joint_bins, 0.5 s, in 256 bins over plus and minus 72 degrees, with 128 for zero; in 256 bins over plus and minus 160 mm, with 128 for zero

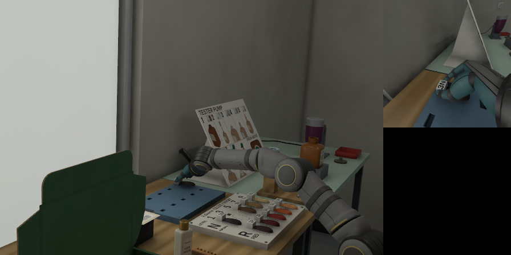R joints 21 51 11 50 -57 39 122, 718 -254 22, 73 -1 -68, -1 -100 0, 12, tips 13 20 105, 14 54 106, 6 36 58. Torso joints 319. Base. Camera -80 1161 521, 47 -86 -19, -87 -48 5

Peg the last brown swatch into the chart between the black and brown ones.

128 91 126 177 120 123 148 0 128 128 128 128 128 128 128 128 125 127 128 128 128
